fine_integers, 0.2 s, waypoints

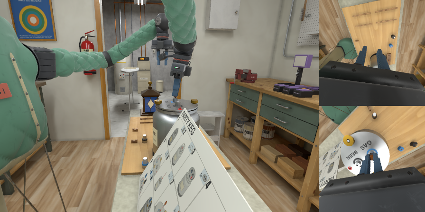R 649 226 1039, -14 3 -99, 26 97 0, 10. L 591 526 1144, -1 0 -100, 97 -26 0, 30. Base. Camera 598 -499 1189, -2 96 -27, 100 2 1
64869,22562,103879,-3950,-29757,-211,1046,59147,52559,114445,-24919,-19115,93,2964,0,0,0

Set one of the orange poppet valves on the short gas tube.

64856,22524,103419,-3956,-29808,-210,0,59148,52527,114437,-24915,-19111,98,2964,44,-25,2
